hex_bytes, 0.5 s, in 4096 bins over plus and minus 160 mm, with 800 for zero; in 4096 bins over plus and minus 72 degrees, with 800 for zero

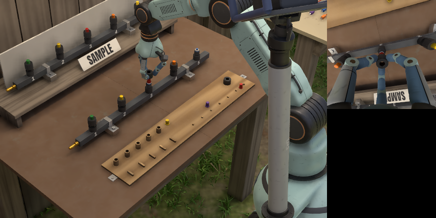R -31 1176 1563, 0 100 0, -99 0 -10, 23, tips 0 -18 145, 18 10 145, -17 10 146. Base. Camera 2109, 1 65 76, 100 -2 0

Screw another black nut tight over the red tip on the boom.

7FB7FA96A800800800F018007F38077EC80B7F98038127F3800800800
